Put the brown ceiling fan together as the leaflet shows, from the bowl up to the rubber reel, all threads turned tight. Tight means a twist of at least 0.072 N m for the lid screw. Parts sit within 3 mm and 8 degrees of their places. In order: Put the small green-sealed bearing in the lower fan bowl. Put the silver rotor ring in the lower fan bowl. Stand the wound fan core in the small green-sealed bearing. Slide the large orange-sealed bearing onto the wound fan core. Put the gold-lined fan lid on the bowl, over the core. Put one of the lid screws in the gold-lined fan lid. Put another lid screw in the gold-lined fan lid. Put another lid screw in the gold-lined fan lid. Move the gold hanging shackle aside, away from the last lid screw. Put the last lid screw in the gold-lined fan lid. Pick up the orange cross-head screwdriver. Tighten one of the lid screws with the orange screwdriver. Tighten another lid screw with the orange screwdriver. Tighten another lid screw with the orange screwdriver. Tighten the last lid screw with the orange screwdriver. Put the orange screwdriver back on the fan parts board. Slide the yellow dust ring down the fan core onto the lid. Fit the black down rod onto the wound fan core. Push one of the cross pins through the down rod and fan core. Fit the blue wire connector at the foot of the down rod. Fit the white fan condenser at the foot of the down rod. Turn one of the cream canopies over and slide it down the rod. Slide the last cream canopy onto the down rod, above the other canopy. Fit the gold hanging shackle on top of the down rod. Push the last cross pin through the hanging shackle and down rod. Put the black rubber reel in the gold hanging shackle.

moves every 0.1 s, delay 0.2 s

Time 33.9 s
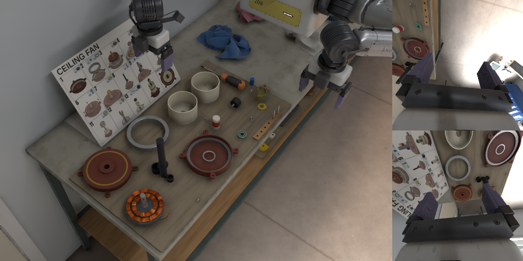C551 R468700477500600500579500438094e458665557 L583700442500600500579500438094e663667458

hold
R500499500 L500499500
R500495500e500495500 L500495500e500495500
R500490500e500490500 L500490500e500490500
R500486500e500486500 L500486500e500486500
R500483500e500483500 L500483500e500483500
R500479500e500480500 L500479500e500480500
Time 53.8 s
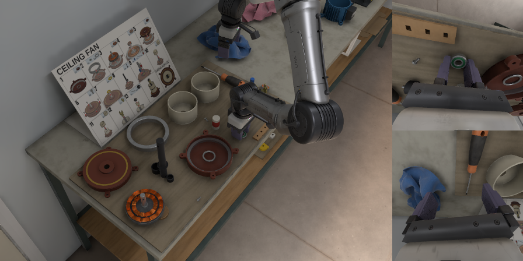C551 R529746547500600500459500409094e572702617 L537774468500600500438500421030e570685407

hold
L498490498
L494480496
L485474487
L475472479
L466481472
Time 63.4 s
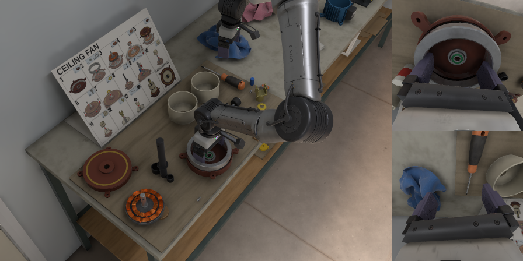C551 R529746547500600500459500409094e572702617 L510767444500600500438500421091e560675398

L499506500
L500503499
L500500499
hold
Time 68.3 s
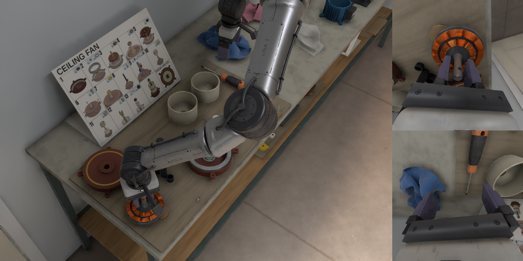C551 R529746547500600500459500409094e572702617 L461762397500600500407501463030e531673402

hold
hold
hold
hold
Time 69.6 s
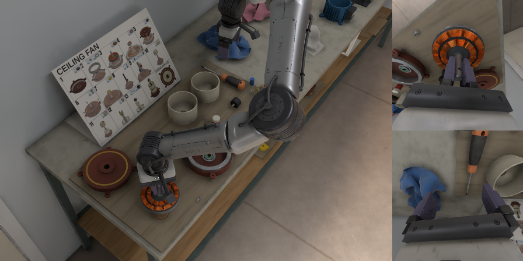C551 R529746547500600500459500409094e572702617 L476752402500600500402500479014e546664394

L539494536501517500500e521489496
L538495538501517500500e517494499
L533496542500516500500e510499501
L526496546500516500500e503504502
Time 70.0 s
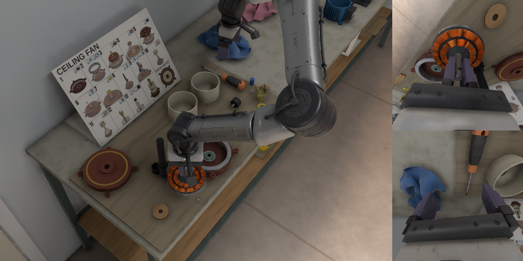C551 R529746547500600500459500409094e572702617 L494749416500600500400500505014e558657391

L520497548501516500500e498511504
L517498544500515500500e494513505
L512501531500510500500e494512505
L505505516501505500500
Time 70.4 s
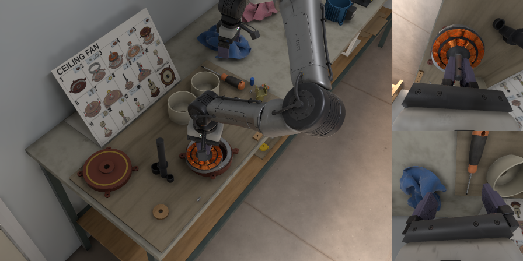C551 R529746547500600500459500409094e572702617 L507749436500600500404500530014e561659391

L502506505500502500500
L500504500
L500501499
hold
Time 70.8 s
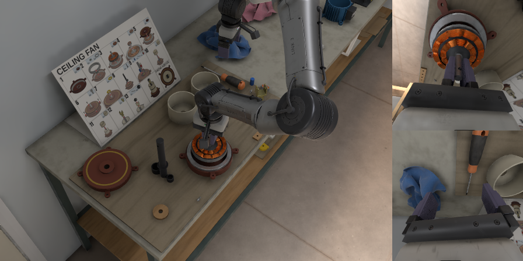C551 R529746547500600500459500409094e572702617 L510752445500600501408500539014e559664393

hold
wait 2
L499500499
L499504500
L499507501
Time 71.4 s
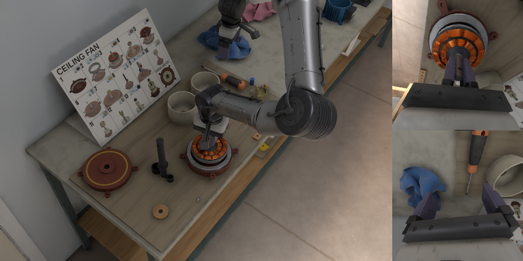C551 R529746547500600500459500409094e572702617 L510753445500600501408500539014e558665393

L500508500
L500506499500499500500
L500504499
L499503499500500500500
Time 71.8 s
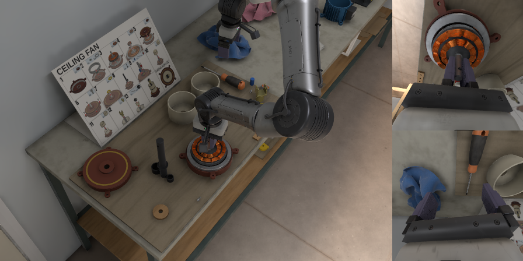C551 R529746547500600500459500409094e572702617 L510757445500600501408500539014e557667395

L499502499
L499500499
hold
hold
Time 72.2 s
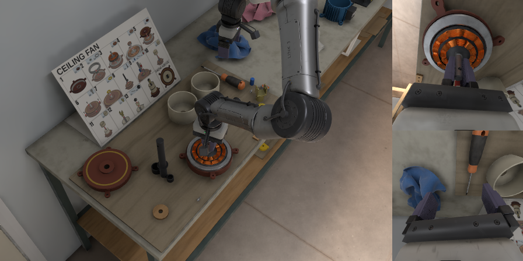C551 R529746547500600500459500409094e572702617 L510760445500600501408500539014e557669395

L500501499500500500510
L500501499500500500509
hold
hold
hold
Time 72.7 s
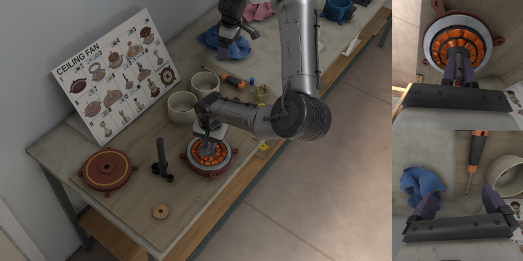C551 R529746547500600500459500409094e572702617 L510761445500600502408500539020e557669395

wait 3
R500497500 L500497500
R500491500e500491500 L500491500e500491500
R500483500e500482500 L500483500e500482500
R500478500e500478500 L500478500e500478500
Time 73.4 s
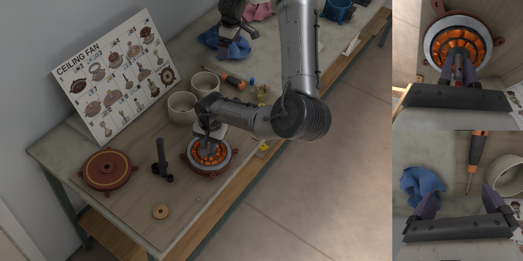C551 R529745547500600500459500409094e572702617 L510760445500600501408500539023e557669395

R500479500e500480500 L500478500e500479500
R500482500e499480500 L500482500e500481500
R500489500e499487500 L500490499e499488501
R500497500
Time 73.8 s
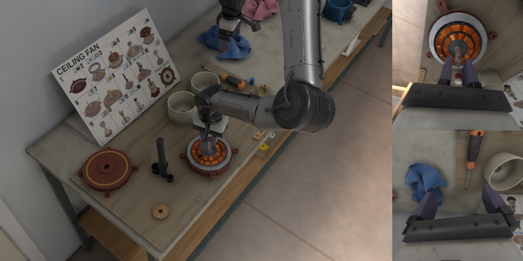C551 R529737547500600500459500409094e572693617 L510752445500600501408500539023e557660395

L500500501
hold
hold
L502499501500500500526
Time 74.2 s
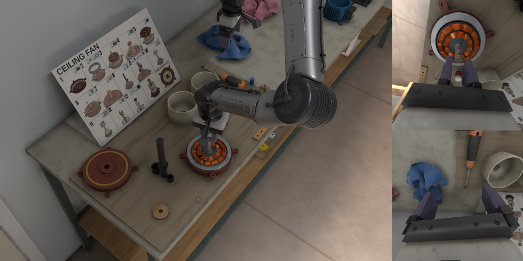C551 R529734547500600500459500409094e572690617 L510749445500600501408500539023e557657395

L512497509499501501500
L525495517498502501500
L536493525497503501500
L541492530497504502500
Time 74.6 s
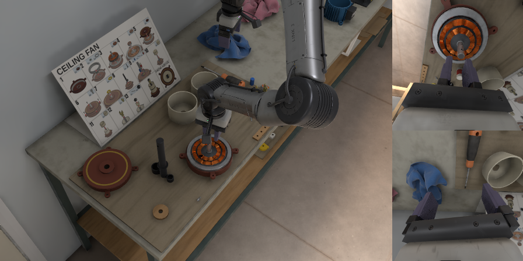C551 R529734547500600500459500409094e572690617 L512749447500600501408499539023e558657395

L541492534498504502500
L541493535499504501500
L537496539498504501500
L534498543498504501500
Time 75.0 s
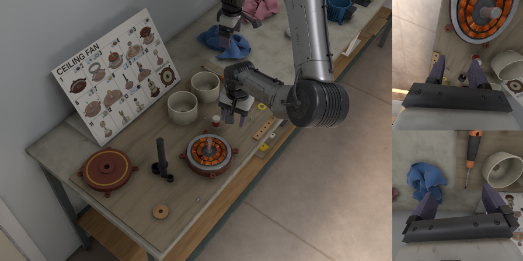C551 R529734547500600500459500409094e572690617 L531745461497600497411499545049e564660397

L531500545498503501500
L531500545498503501500
L531500545498504501500
L531500545498504501500
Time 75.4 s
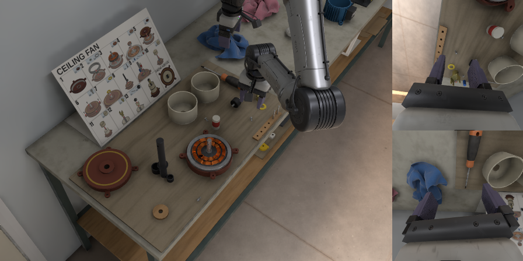C551 R529734547500600500459500409094e572690617 L544744478495600494413499549049e568672406

L531500545497504502500e509534540
L528502544495504503500
L520512541494504504500
L513522538493504504500
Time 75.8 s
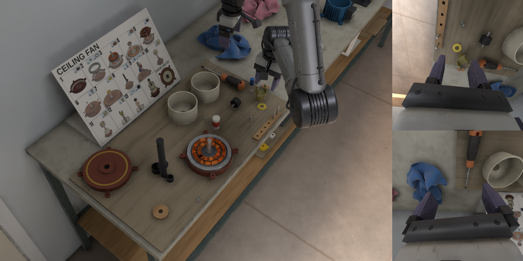C551 R529734547500600500459500409094e572690617 L558744498492599491416499554049e572688422

L504532534492504505500
L497538530492503506500
L496536524493503505500
L497529517495502503500
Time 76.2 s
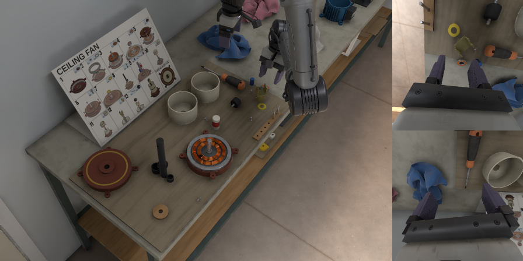C551 R529734547500600500459500409094e572690617 L564756517483596479420499560049e574700443

L499520508
L500513502
L500508499500500500500
hold
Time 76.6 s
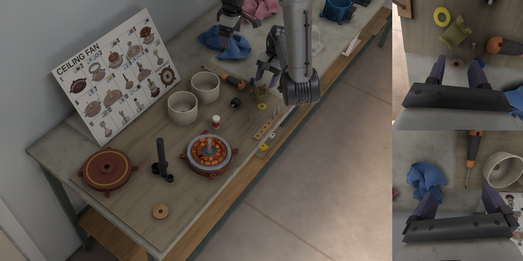C551 R529734547500600500459500409094e572690617 L563767523479594473421500561049e573705455

hold
L500500500
hold
hold
hold
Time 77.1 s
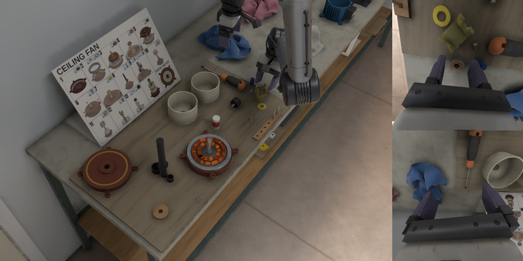C551 R529734547500600500459500409094e572690617 L563769523479594473421500562049e573705456

L500506500497500502494
L500511501494500505500
L500512502495500504500
L500511501
L500507499499500500500
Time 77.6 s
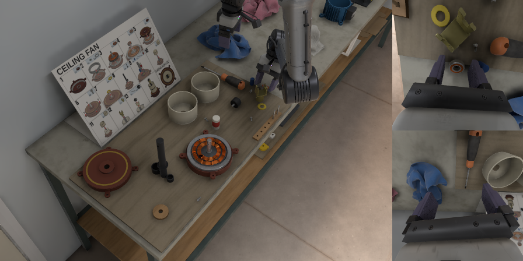C551 R529734547500600500459500409094e572690617 L563771523475592469421500562049e573706459

hold
hold
L500500500500500500460
L500500500500500500460
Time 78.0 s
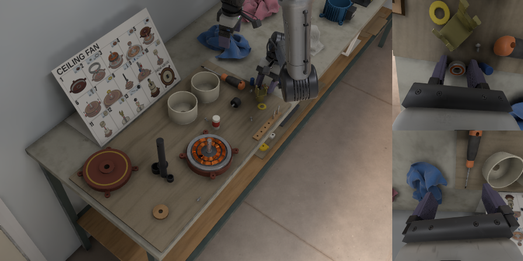C551 R529734547500600500459500409094e572690617 L563774523474591467421500561043e573706461

L500500500500500500466
hold
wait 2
L501489499e497499496
L502477498501500500500
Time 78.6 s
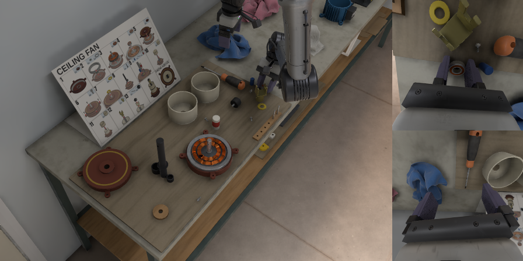C551 R529734547500600500459500409094e572690617 L563774523474591467421500561033e573706461

L507465495502500499500
L513456492503500497500
L516452490503500497500
L513454487503500497500e516489478
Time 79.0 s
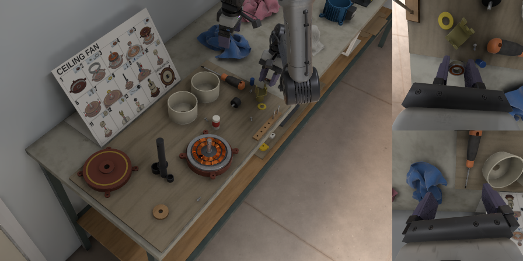C551 R529734547500600500459500409094e572690617 L565762521476592469421500562033e574705457

L502466479504500497500e515485471
L489479468504500497500e504483462
L477491460504500497500
L470498456504500497500
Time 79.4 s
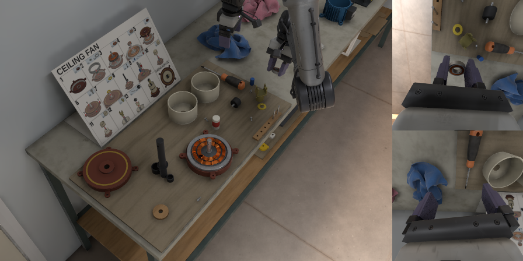C551 R530734547500600500459500409094e572690617 L568745514481595475421500562033e580700446

L469500456504500497500
L470500456504500497500
L470500455504500497500
L470500455504500497500
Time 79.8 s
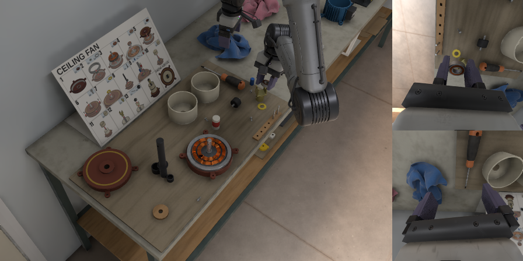C551 R529734547500600500459500409094e572690617 L556744495485597481421500562033e575690426

L469500455504500497500
L469500455504500497500
L469500456504500496500
L467500458504500496500
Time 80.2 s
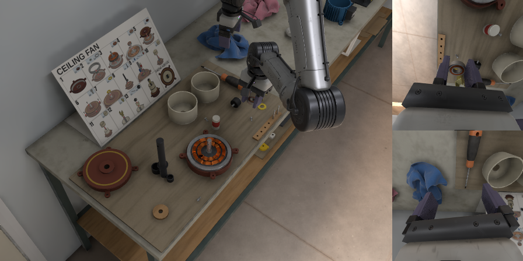C551 R529734547500600500459500409094e572690617 L542744475490599487421500562033e569675408

L463500461505500497500
L460500465505500497500
L458500467504500497500
L458501469503500497500
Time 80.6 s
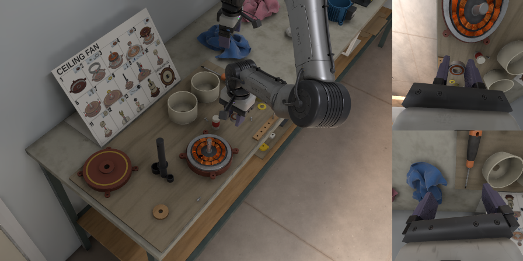C551 R529734547500600500459500409094e572690617 L527744456495600494421500562033e565660397

L466502474503500498500
L476505482502500498500
L488509490501500499500
L496510497
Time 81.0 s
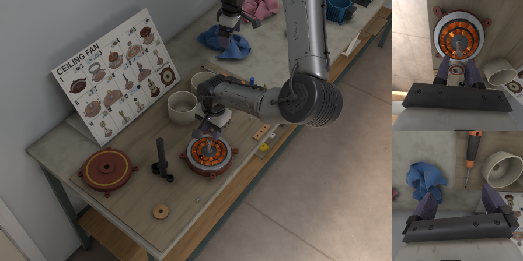C551 R529734547500600500459500409094e572690617 L510745444499600499421500562033e559655394

L500508500
hold
L500501500
hold
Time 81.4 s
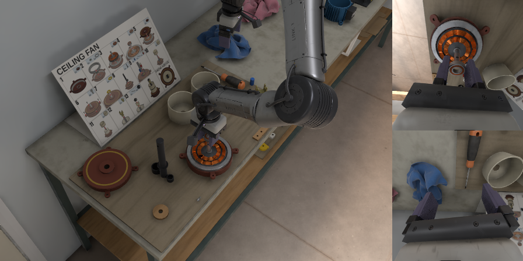C551 R529734547500600500459500409094e572690617 L508748443500600500422500562033e557657395

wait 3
L500503500
L500506499
L501510500
L501514500e494506503
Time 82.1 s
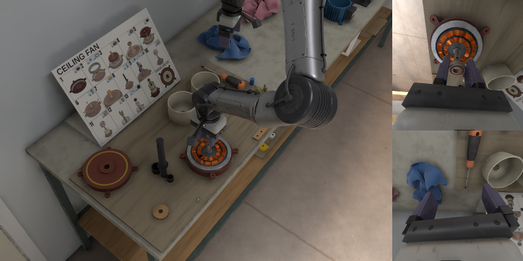C551 R529734547500600500459500409094e572690617 L508749442500600500421500562033e557657395

L500521500
L499525500
L501523500
L500519500
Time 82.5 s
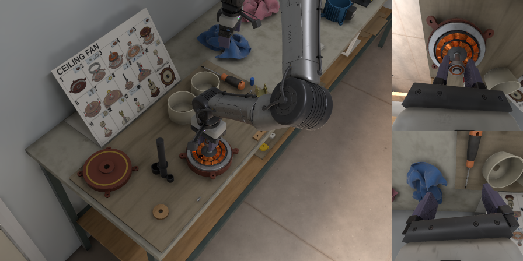C551 R529734547500600500459500409094e572690617 L508756442500600500422500562033e555660397

L500512500
L500505500
hold
hold
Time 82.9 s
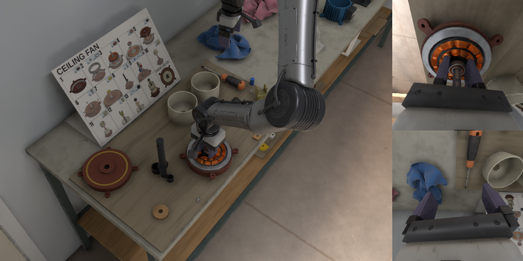C551 R529734547500600500459500409094e572690617 L508764443500600500421500562033e553665400

L500501500500500500510
L500500500500500500509
hold
hold
hold
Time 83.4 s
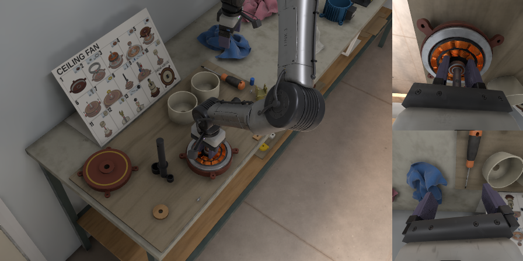C551 R529734547500600500459500409094e572690617 L508764442500600500421500562038e553665400

hold
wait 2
L500491500
L500481500
L499473499
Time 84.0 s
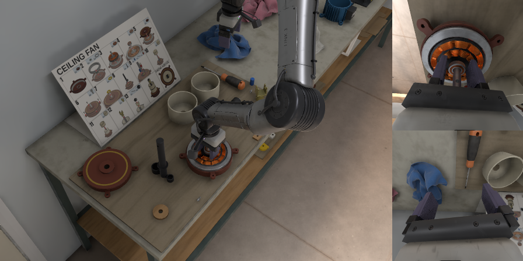C551 R529734547500600500459500409094e572690617 L509764443500600500422500562042e553665400

L497469500
L488468503500498499500
L476471505500495499500
L463473508500493500500
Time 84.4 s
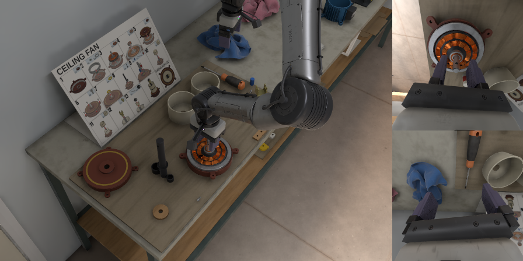C551 R529734547500600500459500409094e572690617 L507752442500600500421500562042e555659396

L455475510500492500524
L452477509500491500500
L452482506500491500500
L452496498500491500500
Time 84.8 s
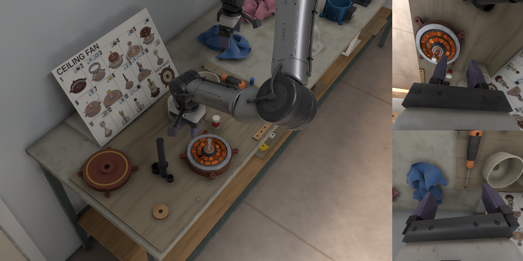C551 R529734547500600500459500409094e572690617 L493741445500600500416500554042e547659396

L452510491500491500500
L453518486500491500500
L453521484500491500500
L452522483500491501500
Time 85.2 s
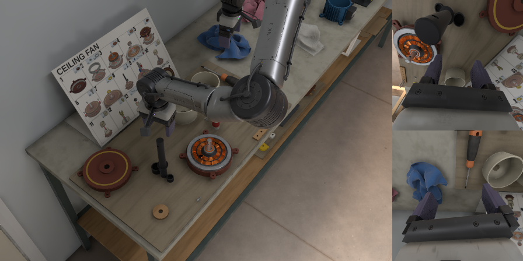C551 R529734547500600500459500409094e572690617 L469740444501600500408501540065e534663401

L452523483500491501500
L453523483499491501500
L454523483499491501500
L457522484499492500500
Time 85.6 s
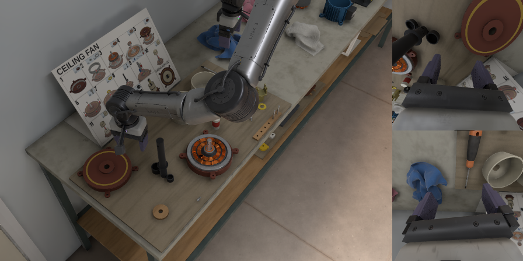C551 R529734547500600500459500409094e572690617 L451748438501600501404501528066e520669411

L462521486499493500500
L474518491499495501500
L488515495
L497512497
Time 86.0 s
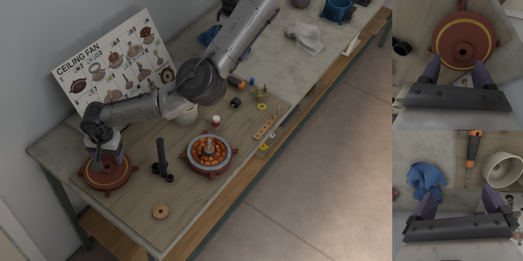C551 R529734547500600500459500409094e572690617 L430759431501600501401501515066e503673427

L500509498
L500505500
hold
hold
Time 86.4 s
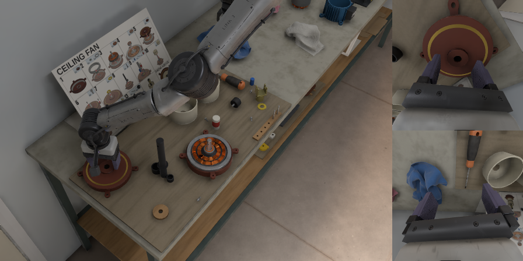C551 R529734547500600500459500409094e572690617 L429764430501600500401501514066e498674434

L500500499
hold
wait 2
L500506500501499500494
L500512500
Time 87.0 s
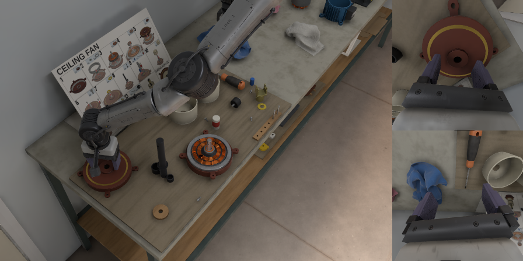C551 R529734547500600500459500409094e572690617 L429764430500600500401500514066e498674434

L500513501
L500510500
hold
L500501500
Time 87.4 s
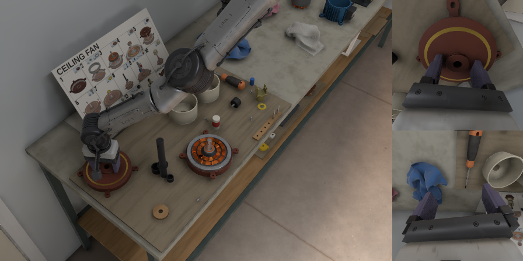C551 R529734547500600500459500409094e572690617 L429768430500600501401500513060e496676439

hold
L500500500500500501460
L500500500500500501460
L500500500500500500460
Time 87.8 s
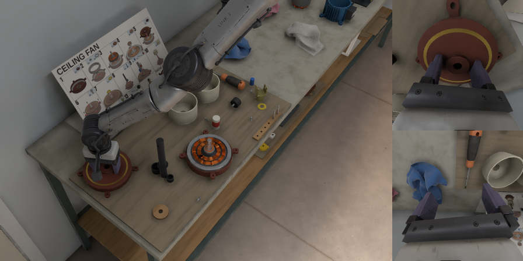C551 R529734547500600500459500409094e572690617 L429769430500600501401500513060e495676441

hold
L500500501500500500460
L500500500500500500460
L500500500500500500490
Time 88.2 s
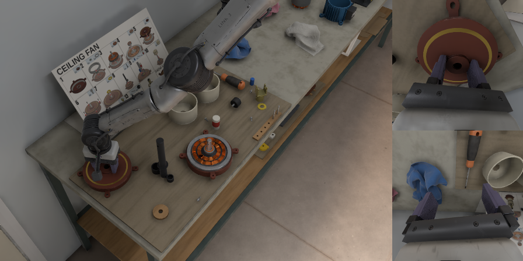C551 R529734547500600500459500409094e572690617 L429769430500600501401500514046e495676441

L500500500500500500490
L500500500500500500490
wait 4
L501491501
L504482505
L510475512e522491463
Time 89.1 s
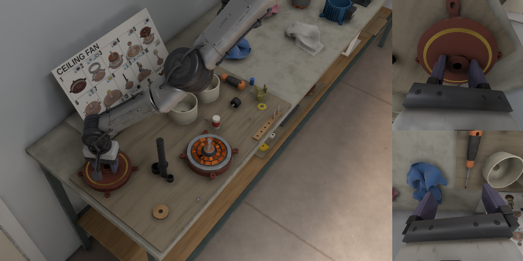C551 R529734547500600500459500409094e572690617 L429769430500600501401500514046e495676441

L517472521
L522470528
L526469533
L527468535
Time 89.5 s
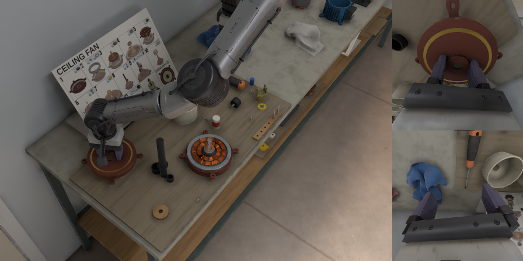C551 R529734547500600500459500409094e572690617 L434758437499600500401499514046e504673426

L528468535
L533473531
L540482524
L547491517
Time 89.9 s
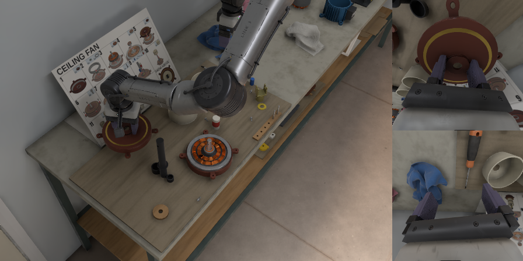C551 R529734547500600500459500409094e572690617 L447744452499600500401499514046e514670416

L551496513
L554498509
L554499506
L552499496
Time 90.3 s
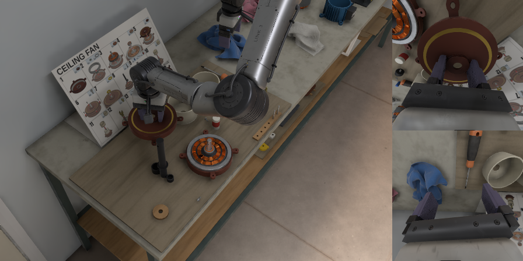C551 R529734547500600500459500409094e572690617 L468741460499600500401499513046e526670409

L549499484
L547499475
L547499471
L543501473
